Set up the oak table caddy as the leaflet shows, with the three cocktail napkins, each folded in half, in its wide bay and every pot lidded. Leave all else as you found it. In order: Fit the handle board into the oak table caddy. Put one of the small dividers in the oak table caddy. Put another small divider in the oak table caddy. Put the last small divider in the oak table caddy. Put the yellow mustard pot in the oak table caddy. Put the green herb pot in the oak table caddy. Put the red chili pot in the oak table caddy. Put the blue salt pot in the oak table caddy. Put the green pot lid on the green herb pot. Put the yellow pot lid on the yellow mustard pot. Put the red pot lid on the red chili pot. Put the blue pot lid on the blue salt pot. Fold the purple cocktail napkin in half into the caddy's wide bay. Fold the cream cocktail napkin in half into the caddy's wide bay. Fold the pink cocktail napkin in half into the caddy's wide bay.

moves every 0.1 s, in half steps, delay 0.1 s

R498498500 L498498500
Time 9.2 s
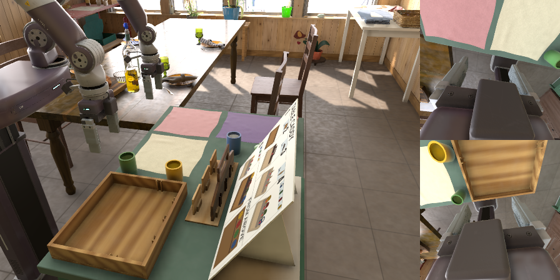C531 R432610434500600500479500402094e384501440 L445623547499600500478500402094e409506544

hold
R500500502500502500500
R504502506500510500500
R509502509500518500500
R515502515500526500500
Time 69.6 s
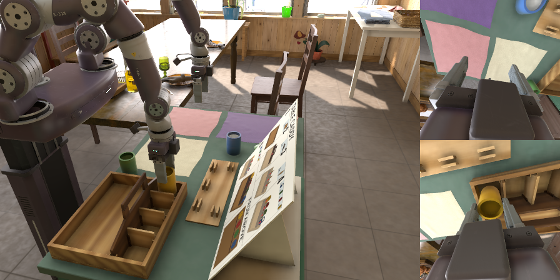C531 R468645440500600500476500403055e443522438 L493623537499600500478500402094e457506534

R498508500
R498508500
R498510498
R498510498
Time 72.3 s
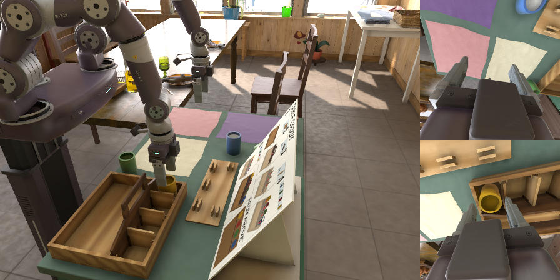C531 R468644440501600500476500403066e442521438 L493623537499600500478500402094e457506534

R491434509500512502500
R485460515500520502503
R479484519500528500500
R475496524500532500500
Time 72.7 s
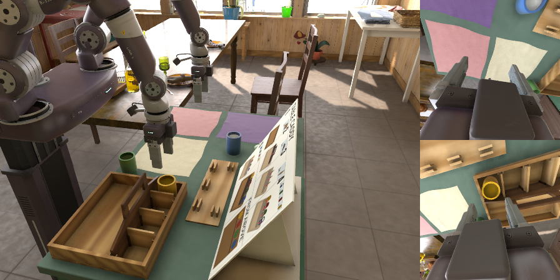C531 R467630442500600500468500405069e435510439 L493623537499600500478500402094e457506534

R473502524500534500500
R473502524500536500500
R473502524502536500500
R474502526502536500503
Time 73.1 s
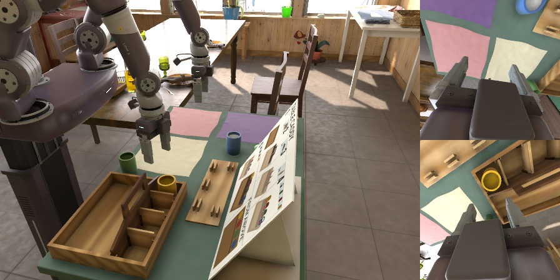C531 R461631448500600499443500418069e432509444 L493623537499600500478500402094e457506534

R474504526500536500500
R474504526500534500500
R473504524502534500500
R475502524502534500500
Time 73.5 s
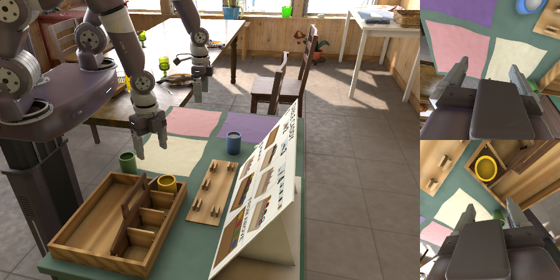C531 R457631452500600499426500433072e431509447 L493623537499600500478500402094e457506534

R473502524500534500500
R473502524500534500504
R473502524502534500500
R473504524502536502500
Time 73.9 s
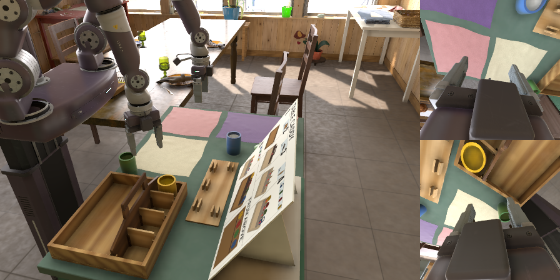C531 R452632458500600500411500454076e429509451 L493623537499600500478500402094e457506534

R471504524500536502500
R473502524500534500500
R474502526500534498500
R474504526502536500503
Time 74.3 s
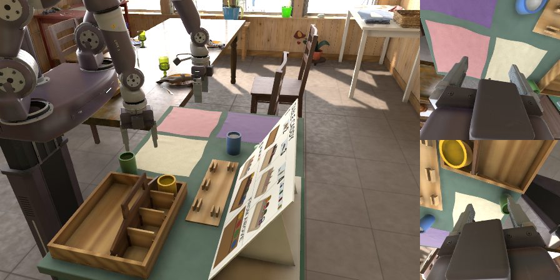C531 R447633463500600500402499478076e427509455 L493623537499600500478500402094e457506534

R472504526502536500500
R469506524500534500500
R462516529500530500500
R452530531502526500500
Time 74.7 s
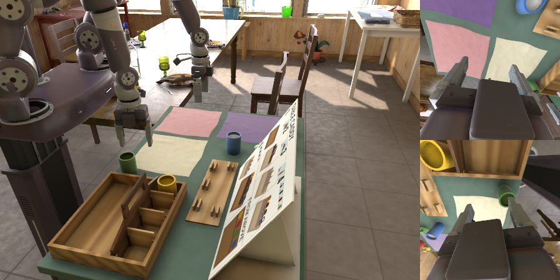C531 R441634468500600500400500504079e425509459 L493623537499600500478500402094e457506534

R448546531502522500500
R450558527500516502500
R467564518500510500500
R483562509e480564501 Le502500500
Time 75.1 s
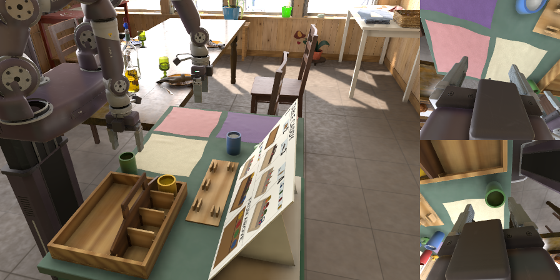C531 R431644475499600500402500520079e425517469 L493623537499600500478500402094e457506534

R492546503
R498522500502500500500
R500506500
hold
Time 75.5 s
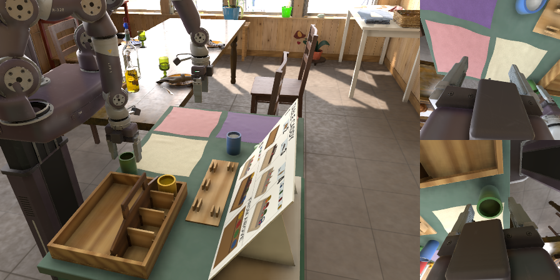C531 R429654476500600500402500522079e422527470 L493623537499600500478500402094e457506533

hold
hold
R498498498500500500495
hold
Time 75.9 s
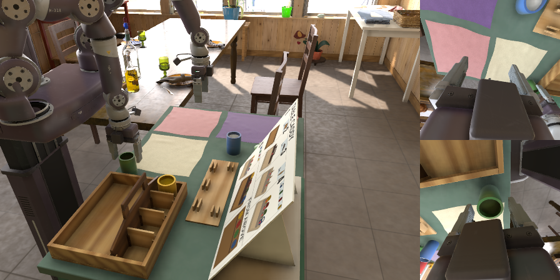C531 R429654476500600500402500522079e421527469 L493623537499600500478500402094e458506534

R498498498500500500495
hold
R498500500500500500495
hold
